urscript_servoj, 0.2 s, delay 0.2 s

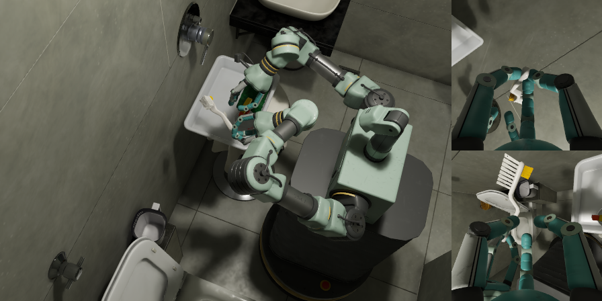R joints 90 25 -41 115 -140 126 -9, 475 -33 1115, 42 52 -74, -47 -57 -67, 26, tips 0 -21 147, 18 10 147, -18 10 147. L joints 127 13 -91 129 -150 137 154, 440 60 1089, 77 23 -60, -17 97 15, 4, tips 0 8 145, 13 -9 146, -6 -1 143. Torso joints 248. Camera 247 737 2377, 14 -42 -90, -93 -36 2
servoj([1.5659, 0.4334, -0.7228, 2.0155, -2.4492, 2.1932, -0.1598]) # right
rq_move(209) # right
set_thumb([0.000, -0.021, 0.147]) # right
set_index([0.018, 0.010, 0.147]) # right
set_middle([-0.018, 0.010, 0.147]) # right
servoj([2.2239, 0.2266, -1.5883, 2.2559, -2.6154, 2.3947, 2.6888]) # left
rq_move(248) # left
set_thumb([0.000, 0.008, 0.145]) # left
set_index([0.013, -0.009, 0.146]) # left
set_middle([-0.006, -0.001, 0.143]) # left
set_torso([0.248])

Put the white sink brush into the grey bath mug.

servoj([1.5338, 0.5897, -0.6769, 1.8677, -2.3612, 2.1481, -0.4047]) # right
servoj([2.1370, 0.4021, -1.7269, 2.2074, -2.5728, 2.1955, 2.3564]) # left
rq_move(243) # left
set_thumb([0.000, -0.009, 0.134]) # left
set_index([-0.011, 0.008, 0.127]) # left
set_middle([0.013, 0.006, 0.129]) # left
